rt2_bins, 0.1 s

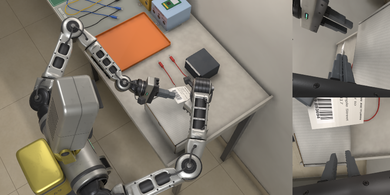R 541 -69 148, 0 0 -100, 99 16 0, 20. L 501 39 164, 75 -59 -29, -35 0 -94, 0. Base. Camera 39 -503 1450, 25 40 -88, 85 -53 0

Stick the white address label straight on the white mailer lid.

0 128 128 128 128 128 128 208 117 120 123 128 134 128 255 128 128 128
